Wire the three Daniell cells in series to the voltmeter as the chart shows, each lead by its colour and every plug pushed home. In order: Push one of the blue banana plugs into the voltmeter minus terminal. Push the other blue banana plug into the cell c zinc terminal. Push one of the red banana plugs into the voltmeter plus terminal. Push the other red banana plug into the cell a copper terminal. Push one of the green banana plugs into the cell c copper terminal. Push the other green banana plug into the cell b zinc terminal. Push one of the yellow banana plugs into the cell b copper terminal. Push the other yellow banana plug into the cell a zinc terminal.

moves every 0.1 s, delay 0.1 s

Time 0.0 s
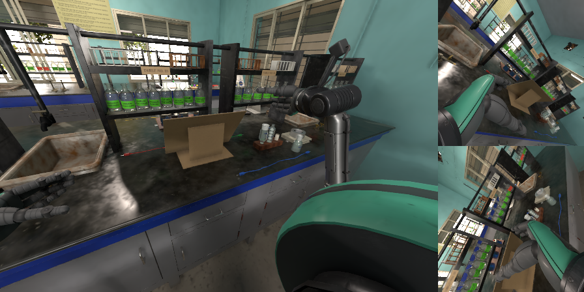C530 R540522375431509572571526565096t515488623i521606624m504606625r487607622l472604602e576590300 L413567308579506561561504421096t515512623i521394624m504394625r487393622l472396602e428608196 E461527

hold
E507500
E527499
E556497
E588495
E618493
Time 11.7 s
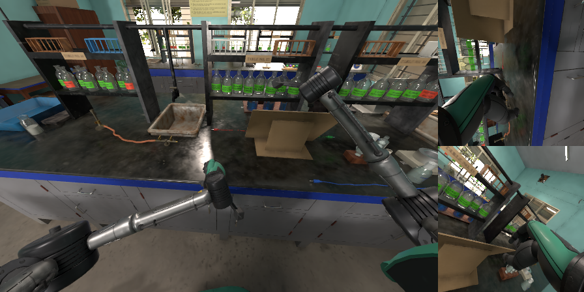C539 R581551376539582543545443569015t515525624i515568626m506543575r490540566l478539560e598570282 L485613341440571538447500415016t515475624i515432626m506456575r490460566l479461560e421586273 E492538

B498493503
B498490504
B497486505
B496482506
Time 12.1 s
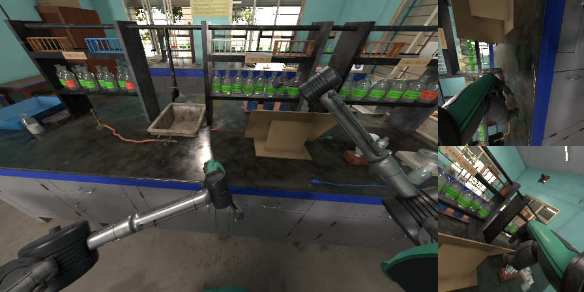C539 R581551376539581543545442568015t515525624i515568626m506543575r490540566l478539560e597570282 L485613341440571538447500415016t515475624i515432626m506456575r490460566l479461560e421586273 E492538

B496479508
B495476510
B494473511
B493469512
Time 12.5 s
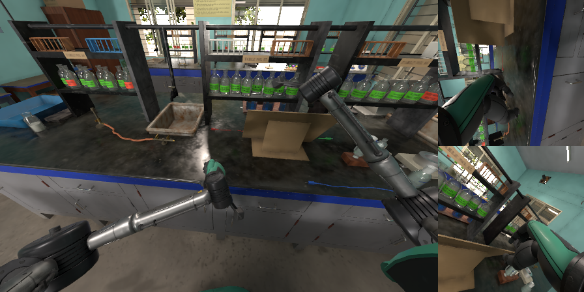C539 R581551376539582543545443569015t515525624i515568626m506543575r490540566l478539560e597570282 L485613340440571538447500415016t515475624i515432626m506456575r490460566l479461560e420586273 E492538

B494466512
B493463514
B492460515
B491458516
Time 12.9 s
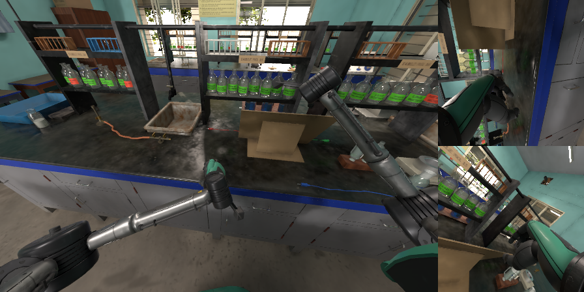C539 R580551376539582543545442568015t515525624i515568626m506543575r490540566l478539560e596570282 L485613341440571538447500415016t515475624i515432626m506456575r490460566l479461560e419586274 E492538

B491456517
B491454518
B490451518
B490449519
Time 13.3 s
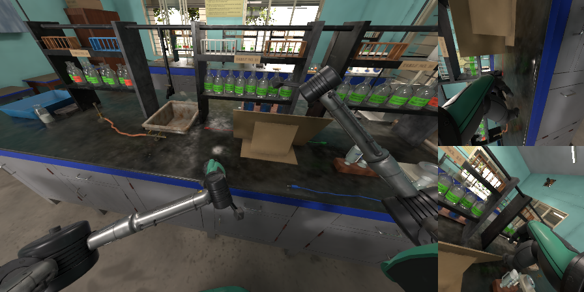C539 R581550376539581543545442568015t515525624i515568626m506543575r490540566l478539560e596570282 L485613341440571538447500415016t515475624i515432626m506456575r490460566l479461560e419586274 E492538

B489448520
B489447520
B489446520
B490444521
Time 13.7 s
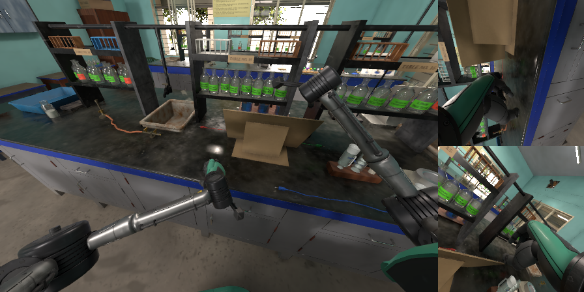C539 R580551376539582543545443568015t515525624i515568626m506543575r490540566l478539560e595570282 L485613341440571538447500415016t515475624i515432626m506456575r490460566l479461560e418586274 E492538

B489443522
B489443522
B488443521
B489443521
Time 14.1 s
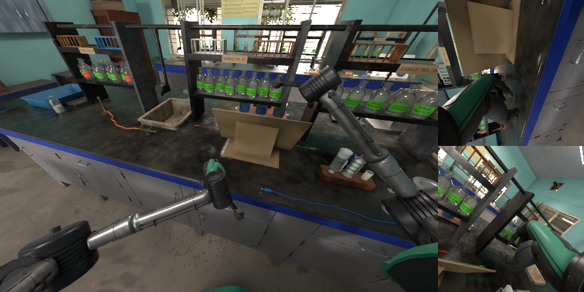C539 R580551376539582543545443569015t515525624i515568626m506543575r490540566l478539560e595570282 L484613341440571538447500415016t515475624i515432626m506456575r490460566l479461560e418586274 E492538

B488443521
B489444522
B489444521
B490445521
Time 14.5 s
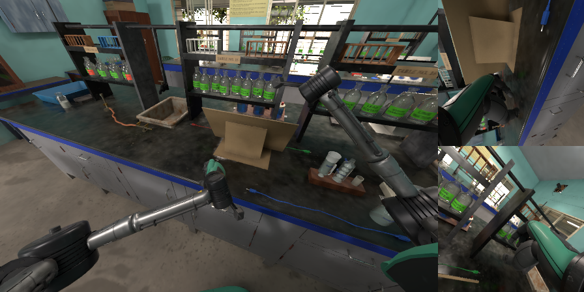C539 R580551376539582543545442568015t515525624i515568626m506543575r490540566l478539560e595570282 L484613341440571538447500415016t515475624i515432626m506456575r490460566l479461560e418586274 E492538

B489446520
B489448520
B490450519
B490451519
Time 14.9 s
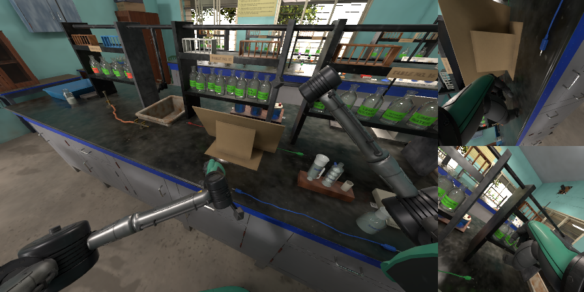C539 R580551376538582543545443569015t515525624i515568626m506543575r490540566l478539560e595570282 L484613341440571538447500415016t515475624i515432626m506456575r490460566l479461560e418586274 E492538

B490453518
B491455517
B492458516
B492460515
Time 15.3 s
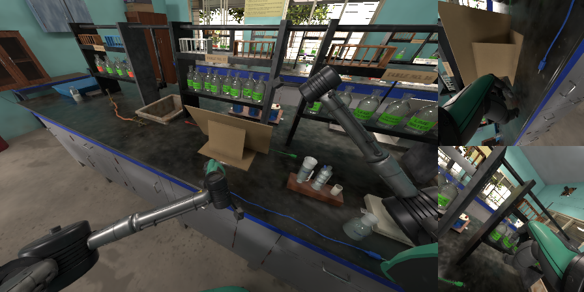C539 R580551376538582543545443568015t515525624i515568626m506543575r490540566l478539560e595570282 L484613341440571538447500415016t515475624i515432626m506456575r490460566l479461560e419586274 E492538

B492463514
B493465513
B493469512
B494472510
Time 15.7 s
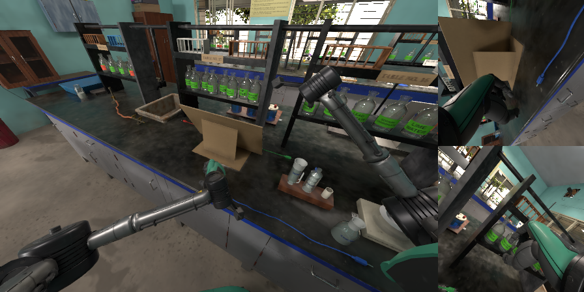C539 R580551376539582543545443568015t515525624i515568626m506543575r490540566l478539560e596570282 L484613341440571538447500415016t515475624i515432626m506456575r490460566l479461560e419586273 E492538

B495475509
B496478508
B496482507
B497485506
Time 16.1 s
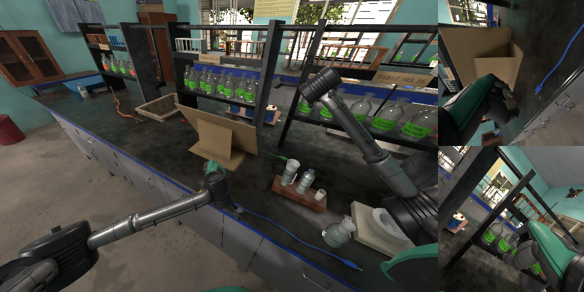C539 R580551376538582543545443569015t515525624i515568626m506543575r490540566l478539560e597570282 L484613341440571538447500415016t515475624i515432626m506456575r490460566l479461560e420586273 E492538

B498488505
B498492503
hold
hold
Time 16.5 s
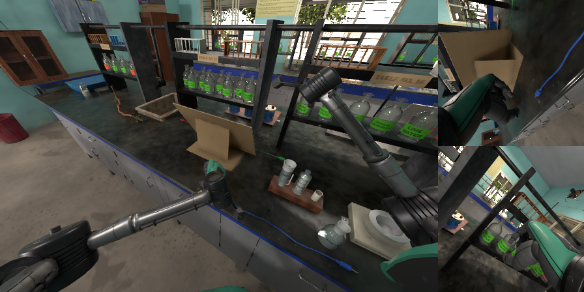C539 R580551376538582543545443569015t515525624i515568626m506543575r490540566l478539560e597570282 L484613341440571538447500415016t515475624i515432626m506456575r490460566l479461560e420586273 E492538

hold
hold
hold
hold
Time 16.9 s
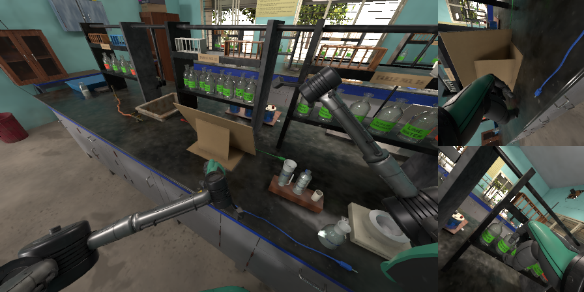C539 R581551376539581543545442569015t515525624i515568626m506543575r490540566l478539560e598570282 L485613341440571538447500415016t515475624i515432626m506456575r490460566l479461560e421586273 E492538

hold
hold
hold
L500511500
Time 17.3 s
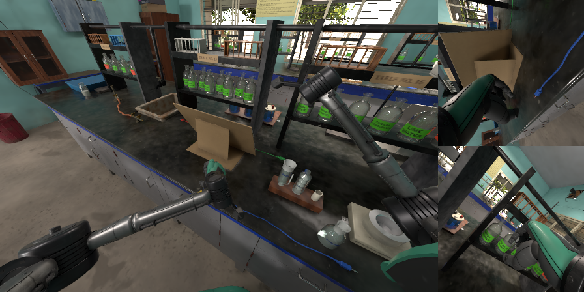C539 R580551376539582543545443568015t515525624i515568626m506543575r490540566l478539560e598570282 L485613341440571538447500415016t515475624i515432626m506456575r490460566l479461560e421586273 E492538

L502522500
L502530500
L502530500
L501525500
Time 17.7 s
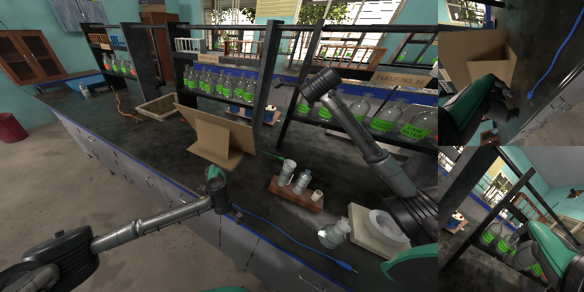C539 R580551376539582543545443569015t515525624i515568626m506543575r490540566l478539560e598570282 L485622341440571537447500415016t515475624i515432626m506456575r490460566l479461560e422588271 E492538

L501517500
L500508500
hold
hold
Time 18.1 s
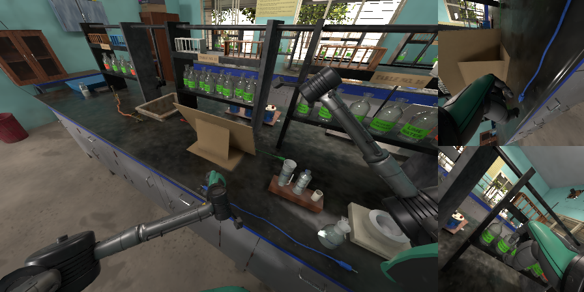C539 R580551376539582543545443569015t515525624i515568626m506543575r490540566l478539560e598570282 L485628341440571538447500415016t515475624i515432626m506456575r490460566l479461560e423590269 E492538

hold
L501500500
L503502500
L504503499
L504504499
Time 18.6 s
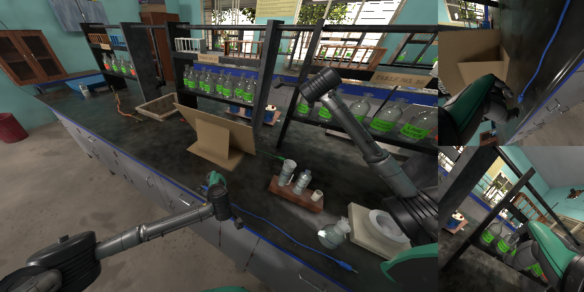C539 R580551376539582543545443569015t515525624i515568626m506543575r490540566l478539560e598570282 L486629341440571538447500415016t515475624i515432626m506456575r490460566l479461560e423590269 E492538

L504504499
L505504499
L505503499
L504503499
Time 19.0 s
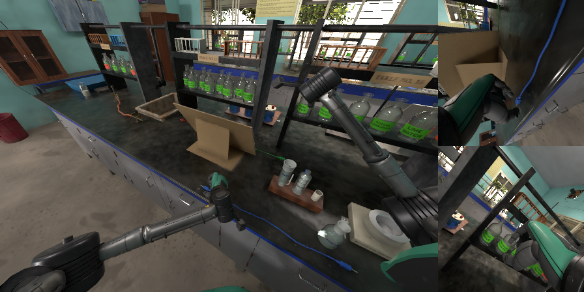C539 R580551376539582543545443569015t515525624i515568626m506543575r490540566l478539560e598570282 L488630340440571538447500415016t515475624i515432626m506456575r490460566l479461560e425591269 E492538

L504503499
L504504499500501500500
L503504500
L501504501
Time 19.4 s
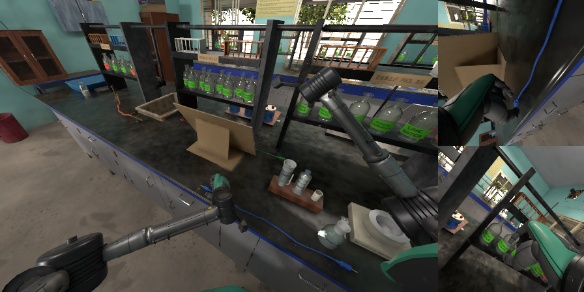C539 R580551376539582543545443569015t515525624i515568626m506543575r490540566l478539560e598570282 L490632340440571538446500416016t515475624i515432626m506456575r490460566l479461560e426591269 E492538

L500503503
L498503503
L496502504
L495502504
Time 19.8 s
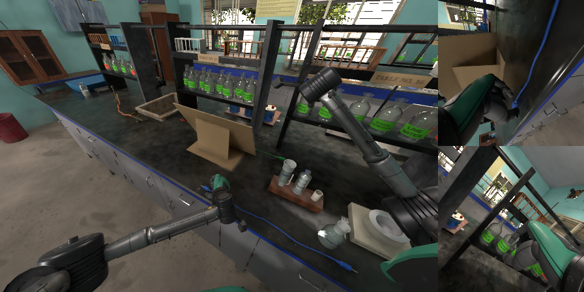C539 R580551376539582543545443569015t515525624i515568626m506543575r490540566l478539560e598570282 L489634341441571538446500416016t515475624i515432626m506456575r490460566l479461560e427591269 E492538

L496502504
L496502504e497497503
L496502504
L496502504
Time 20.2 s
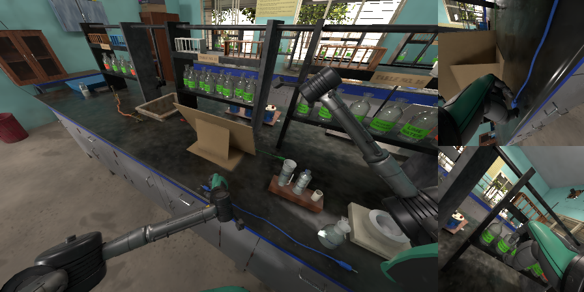C539 R580551376539582543545443568015t515525624i515568626m506543575r490540566l478539560e598570282 L488634343441571538446500416016t515475624i515432626m506456575r490460566l479461560e426591270 E492538

L496502503
L496502503
L496502503
L496502504
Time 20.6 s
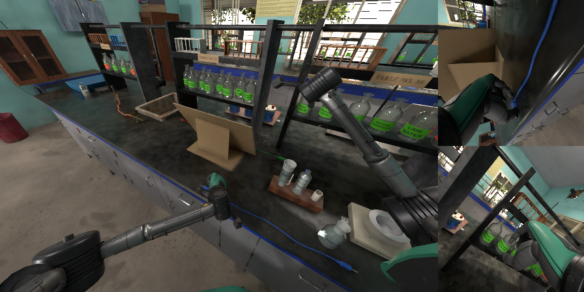C539 R580551376539582543545443568015t515525624i515568626m506543575r490540566l478539560e598570282 L486635344441571538446500416016t515475624i515432626m506456575r490460566l479461560e425590270 E492538

L496502504
L501500499
hold
Li500499500
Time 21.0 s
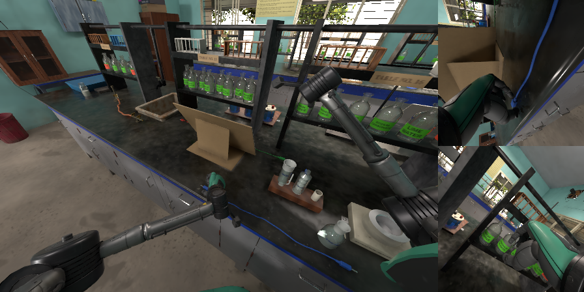C539 R580551376539582543545442568015t515525624i515568626m506543575r490540566l478539560e598570282 L486635345441571538446500416015t515475624i515432626m506456575r490460566l479461560e424590270 E492538

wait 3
Lt500495500i500505500
hold
Lt500495500i500506500
Lt501495500i501507500
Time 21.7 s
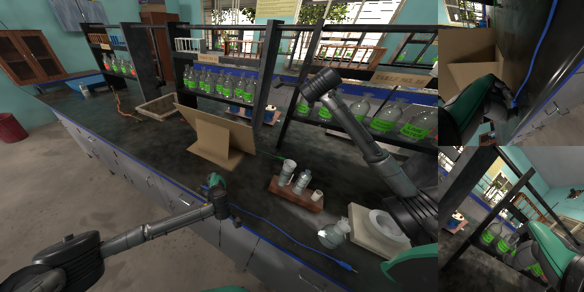C539 R580551376539582543545443568015t515525624i515568626m506543575r490540566l478539560e598570282 L486635344441571538446500416011t515472624i515434626m506456574r490460566l479461560e425590270 E492538

Lt500496500i501507500
Lt500496500i501508499
Lt500496500i501508499
Lt500495500i501508499
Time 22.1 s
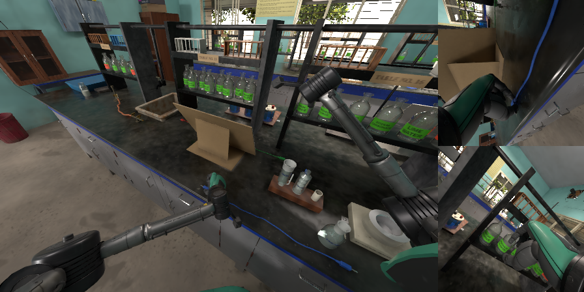C539 R580551376539582543545443568015t515525624i515568626m506543575r490540566l478539560e598570282 L486635345441571538446500416003t515466624i515440626m506456574r490460566l479461560e425590270 E492538

Lt500497499i501505498
Lt501493497i502509496m500500498r500500499l500500498
Lt501489496i502513495m500500497r500500497
Lm500500497l501500497
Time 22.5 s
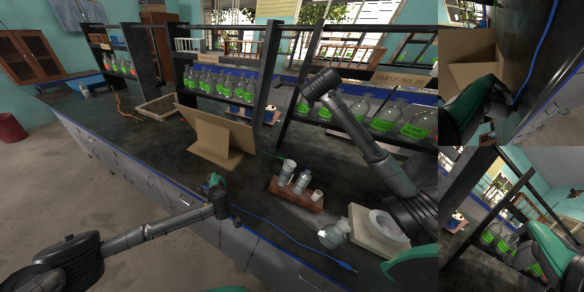C539 R580551376539582543545443568015t515525624i515568626m506543575r490540566l478539560e598570282 L486635345441571538446500416001t515466624i516442626m506456574r490460566l479461559e425590270 E492538

Li502512496m500500497r500500497
Lm500500497r500500497l501499498
Lm500500497r500500497l500500498
Lm500500497r500500497l500500498
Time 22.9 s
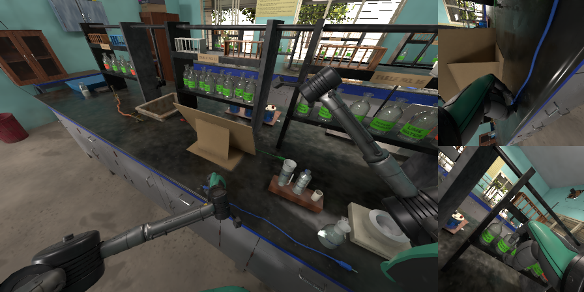C539 R580551376539582543545443568015t515525624i515568626m506543575r490540566l478539560e598570282 L486635345441571538446500416001t515465624i516443626m507456570r490460561l479460556e425590270 E492538

hold
R500500500 L499500499t501488496i502513495m500500497r500499497l500499498
R500508502498500501500 L499491499t502485495i503515494m500500497l500499498
R500519505496500503500 L500479500t502487496i502514495m500500497l500499498
R501529507494500504500 L499467501t501491497i501509497m500500497r499499499
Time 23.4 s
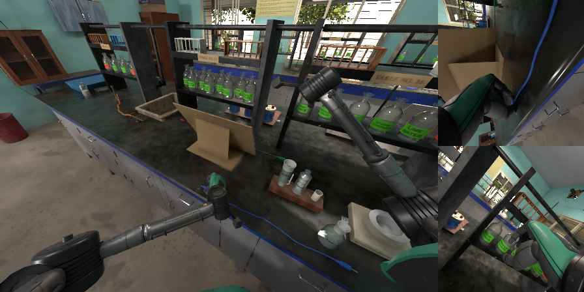C539 R581552376538582543545443569015t515525624i515568626m506543575r490540566l478539560e598571282 L486634344441571538446500416000t515465624i516443625m507456566r491459558l479460553e424590270 E492538

R501533508493500504500 L498460502501501501500t501493498i501506498m500499498l500499499
R501535509493500504500 L494454503502503502500i501507498m500499500r499498500
R501535509493500505500 L491450504503505503500e485483510
R501534509493499505500 L488447505504506504500m500500501e482481511
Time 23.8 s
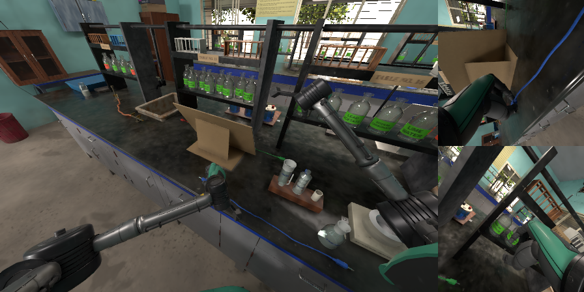C539 R581565379533588535548453574015t515525624i515568626m506543575r490540566l478539560e596574282 L485619345441570540444501417001t515465624i516443626m507455563r490458557l478458551e421587272 E492538

R500534508493499505500 L487447506504506504500t502491497i502510496e482480510
R501535508493500504500 L487448506504507504500t502489497i502511496m500500499r500500499
R501534508493500505500 L487446506504507504500t501490497
R500534507493500505500 L487447506504506504500t501492498i501507498
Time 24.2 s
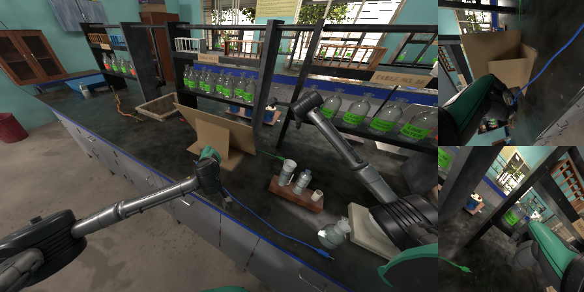C539 R581579382527593526551464578015t515525624i515568626m506543575r490540566l479539560e593577281 L480598348442564550437502423001t515465624i516443625m507455564r490457557l478458551e414579276 E492538

R500533506493500505500 L487447506504506504500t501493498
R499533505493500505500e495503502 L487447506504507504500m500500501
R499532505493500505500 L486447506504507504500r500500501l500500501
R499532504492500505500 L485447507504506504500e486475506
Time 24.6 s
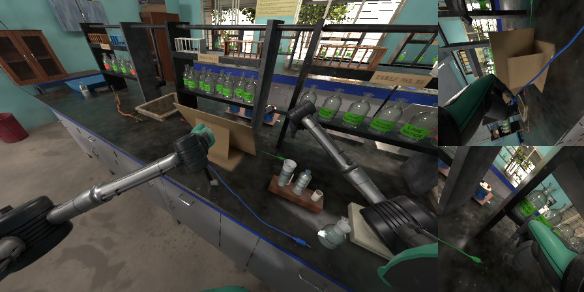C539 R581593385520597516553476581015t515525624i515568626m506543575r490540566l478539560e590579282 L475576350443558559429503429001t515465624i516443626m507455563r490457556l478458551e408571279 E492538

R498531504492500505500 L484448508504506504500e486474505
R498531503492500505500 L484448509504506504500e487475503
R498531503493500505500 L483449509504506503500e489477502
R498530502494500504500 L482448509504505503500e488477501
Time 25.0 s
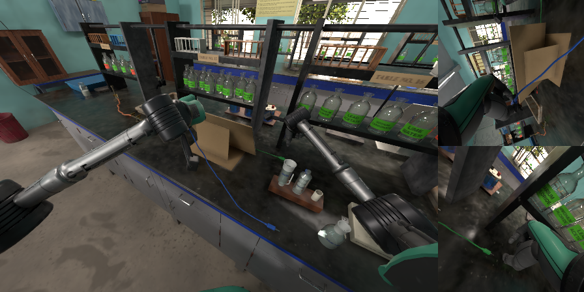C539 R580606386513599505554489583015t515525624i515568626m506543575r490540566l478539560e587580284 L469554354446551567423503436001t515465624i516442626m507455564r490457557l478458552e403561281 E492538

R499529503494500503500 L481450510503505503500t501492497i501509497
R501525504496500503500 L480449511503505503500t501493498i501508498r500500499l501500499
R503522506498500502500 L479450511504506503500t501492498i501509497
R503521506499500501500 L479450511504506503500t501490497i502511496m500500499
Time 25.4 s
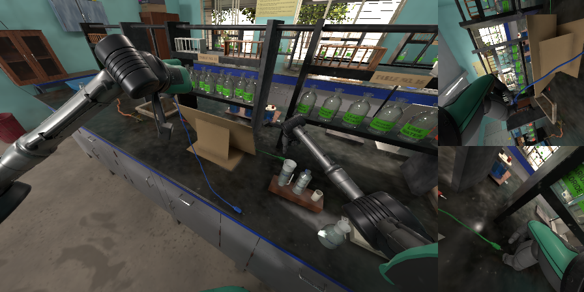C539 R579618387508600496554499584015t515525624i515568626m506543575r490540566l478539560e583581286 L461534358449545573418502442001t516465624i516443626m507455564r490458557l478458552e399552281 E492538

R504519506 L479449511504505503500t501488497i502512496r500499499
R504516506 L479450512503505502500t501487495i502513495
R504513505 L480452511503505502500t501485495i502514495
R502508503 L482457510503505502500t502485495i503515494
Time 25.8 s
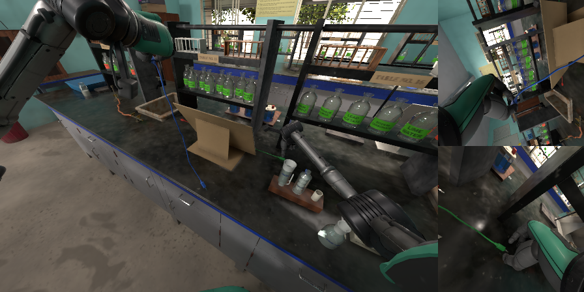C539 R581626390507600495554500584015t515525624i515568626m506543575r490540566l478539560e581581287 L453513363453539579414501449001t515465624i516443626m507455563r490457556l479458551e397543281 E492538

L485464508503504503500
R500500500 L489473506
L492482503502502501500
L496490502t501487496i501513495
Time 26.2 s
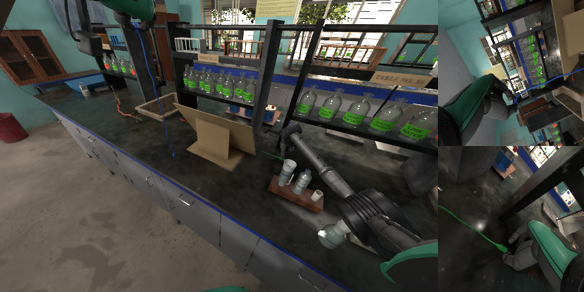C539 R581628390507600495554500584015t515525624i515568626m506543575r490540566l478539560e580581288 L447498367456535583411500453001t516465624i517443626m507455563r490457556l479458551e397536282 E492538

Lt501491497i500509497
L500499500t501493498i500506498
Lm500500501
Lt501493498r500501501l500500501
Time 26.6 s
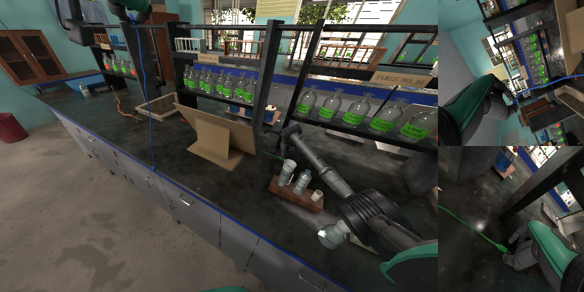C539 R581628390507600495554500584015t515525624i515568626m506543575r490540566l478539560e580581288 L446496367457534584411500455001t515465624i516443626m507455563r490457556l479458551e397535282 E492538

hold
hold
hold
hold
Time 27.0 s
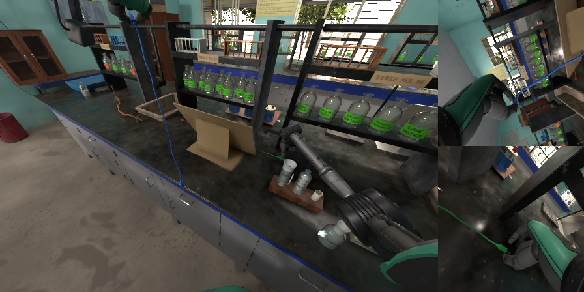C539 R581628390507600495554500584015t515525624i515568626m506543575r490540566l478539560e580581288 L446496367457534584411501454001t515465624i516442626m507455564r490458557l478458552e397535282 E492538

hold
hold
hold
hold
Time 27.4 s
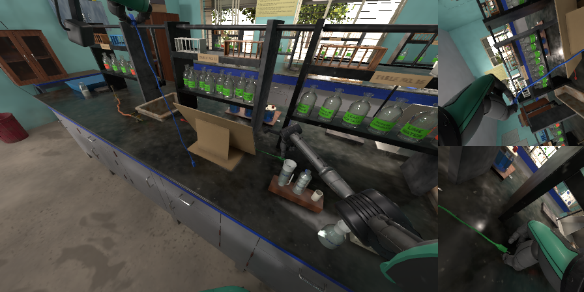C539 R581628390507600495554500584015t515525624i515568626m506543575r490540566l478539560e580581288 L446496367457534584411500454001t516465624i516442626m507455564r490458557l478458552e397535282 E492538

hold
hold
hold
hold
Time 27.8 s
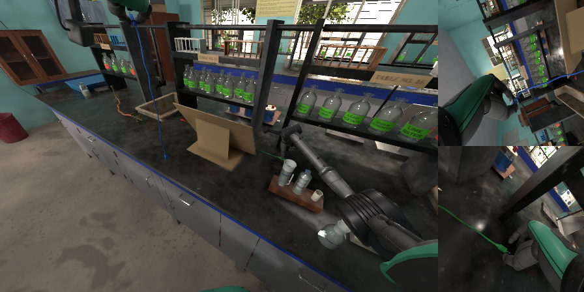C539 R581628390507600495554500584015t515525624i515568626m506543575r490540566l478539560e580581288 L446496367457534584411501454001t516465624i516442626m507455564r490458557l478458552e397535282 E492538

hold
hold
hold
hold
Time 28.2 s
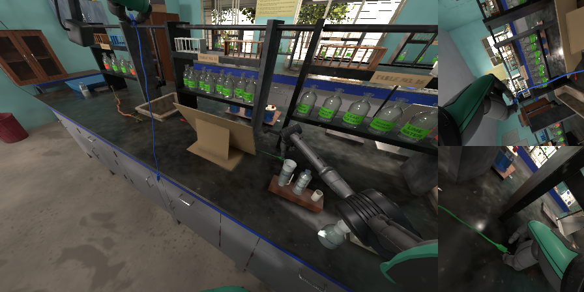C539 R581628390507600495554500584015t515525624i515568626m506543575r490540566l478539560e580581288 L446496367457534584411500454001t516465624i516442626m507455564r490458557l478458552e397535282 E492538

hold
hold
hold
hold
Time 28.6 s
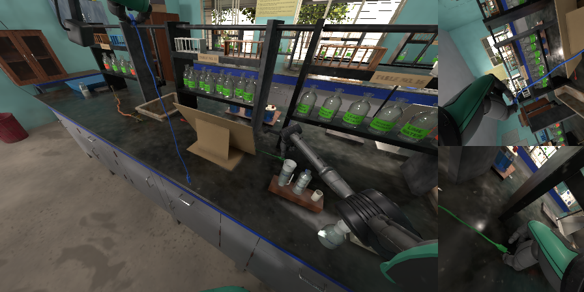C539 R581628390507600495554500584015t515525624i515568626m506543575r490540566l478539560e580581288 L446496367457534584411500454001t516465624i516442626m507455564r490458557l478458552e397535282 E492538

hold
hold
hold
hold
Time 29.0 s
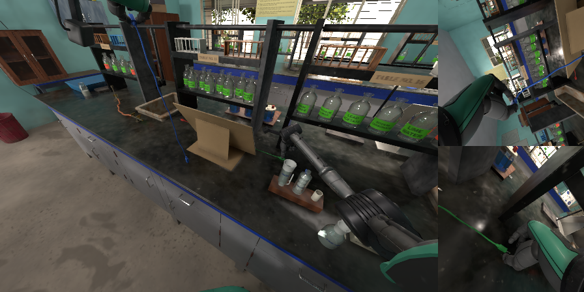C539 R581628390507600495554500584015t515525624i515568626m506543575r490540566l478539560e580581288 L446496367457534584411501454001t516465624i516442626m507455564r490458557l478458552e397535282 E492538

hold
hold
hold
hold
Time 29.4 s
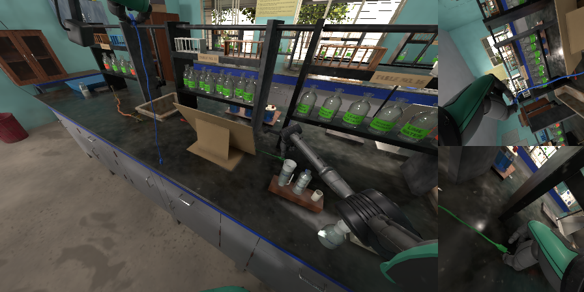C539 R581628390507600495554500584015t515525624i515568626m506543575r490540566l478539560e580581288 L446496367457534584411501454001t516465624i516442626m507455564r490458557l478458552e397535282 E492538

hold
hold
hold
hold
